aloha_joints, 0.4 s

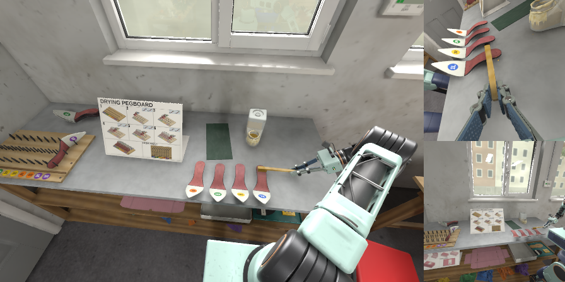R joints 41 80 -3 55 35 92 40, 471 -204 39, -8 80 -59, 98 -4 -19, 13. Torso joints 404. Base. Head 6 49. Camera -2 143 757, 66 7 -75, 10 -99 0
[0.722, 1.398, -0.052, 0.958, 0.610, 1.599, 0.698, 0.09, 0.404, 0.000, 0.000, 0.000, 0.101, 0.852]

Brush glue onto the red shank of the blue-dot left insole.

[0.695, 1.499, -0.044, 0.746, 0.622, 1.671, 0.804, 0.06, 0.404, 0.000, 0.000, 0.000, 0.098, 0.850]
